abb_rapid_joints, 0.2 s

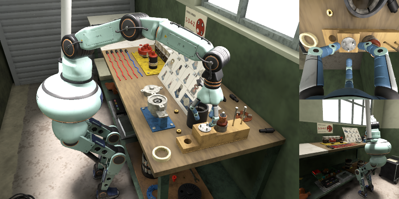R joints 52 54 44 8 76 -25, 400 -533 910, 0 0 -100, 88 -48 0, 52, tips 0 -34 147, 29 17 147, -30 17 147. Torso joints 216. Base. Camera -45 -1213 1509, 25 80 -55, 96 -29 0
MoveAbsJ [52.3,54.4,43.7,8.1,75.9,-25.1], vmax, fine, tool0;
g_MoveTo 51.7;
Set_thumb [0.0,-33.9,146.7];
Set_index [29.1,16.7,147.1];
Set_middle [-29.6,16.9,147.1];
Set_torso [215.9];
Set_base [0.0,0.0,0.0];

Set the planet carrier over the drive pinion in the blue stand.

MoveAbsJ [52.3,54.6,44.1,8.2,75.3,-25.1], vmax, fine, tool0;
g_MoveTo 51.9;
Set_thumb [0.0,-34.0,146.7];
Set_index [28.5,16.6,147.0];
Set_middle [-29.4,16.4,147.0];
Set_base [-0.1,0.0,0.0];
